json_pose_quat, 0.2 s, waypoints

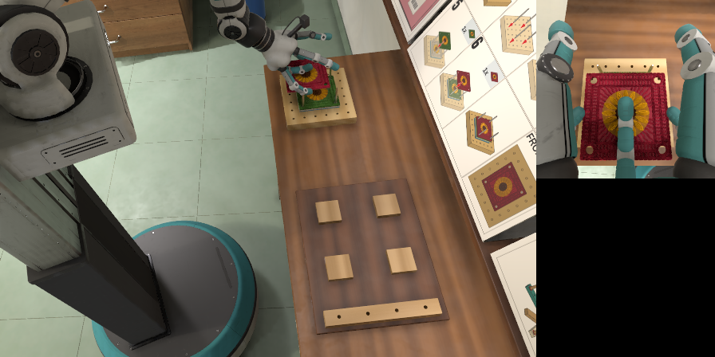R 605 154 931, 68 -20 -71, -71 -41 -57, 93, tips 0 -94 146, 86 -28 147, 38 52 147, 3 -4 135, -61 -20 147. Camera 242 -611 1755, 14 51 -85, 93 -37 -6
{"arm": {"position": [0.605, 0.154, 0.931], "rotation": [0.124, -0.757, 0.531, -0.361], "gripper": 0.093, "thumb": [0.000, -0.094, 0.146], "index": [0.086, -0.028, 0.147], "middle": [0.038, 0.052, 0.147], "ring": [0.003, -0.004, 0.135], "little": [-0.061, -0.020, 0.147]}}

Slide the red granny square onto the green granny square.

{"arm": {"position": [0.627, 0.148, 0.928], "rotation": [0.123, -0.756, 0.533, -0.360], "gripper": 0.078, "thumb": [0.000, -0.093, 0.146], "index": [0.085, -0.028, 0.147], "middle": [0.024, 0.040, 0.145], "little": [-0.045, -0.010, 0.146]}}
